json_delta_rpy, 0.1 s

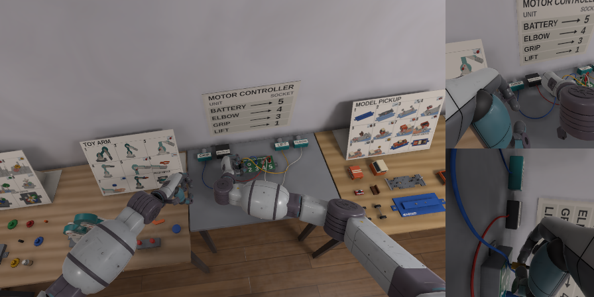R 764 75 58, 41 -77 -49, 90 42 9, 0, tips 24 43 133, 28 69 136, 9 56 78. L 590 315 179, -1 -46 -89, -100 1 1, 10, tips 24 -36 133, 26 -80 135, 9 -54 93. Base. Camera 186 162 1077, 55 0 -83, -12 -99 -8

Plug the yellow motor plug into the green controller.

{"right": {"thumb": {"thumb_x": 0.5, "thumb_y": 3.1, "thumb_z": -1.5}, "index": {"index_x": 0.4, "index_y": -3.0, "index_z": -1.9}}}
